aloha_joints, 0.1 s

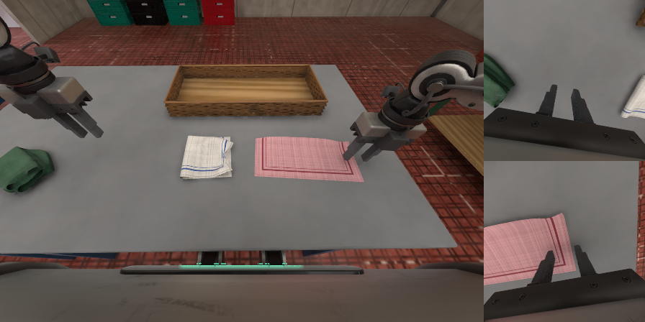R joints 108 73 -116 121 -89 79 -130, 360 -303 829, 0 3 -100, -5 -100 -3, 39. L joints 108 77 -104 111 95 -92 34, 385 367 892, 0 0 -100, 2 -100 0, 29. Torso joints 311. Base. Head 0 56. Camera 111 0 1172, 56 0 -83, 0 -100 0
[1.889, 1.343, -1.812, 1.930, 1.662, -1.612, 0.599, 0.26, 1.882, 1.275, -2.023, 2.112, -1.552, 1.375, -2.276, 0.35, 0.311, 0.000, 0.000, 0.000, 0.000, 0.977]

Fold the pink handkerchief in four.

[1.889, 1.343, -1.812, 1.930, 1.662, -1.612, 0.598, 0.26, 1.851, 1.267, -2.036, 2.113, -1.588, 1.348, -2.262, 0.35, 0.311, 0.000, 0.000, 0.000, 0.000, 0.975]
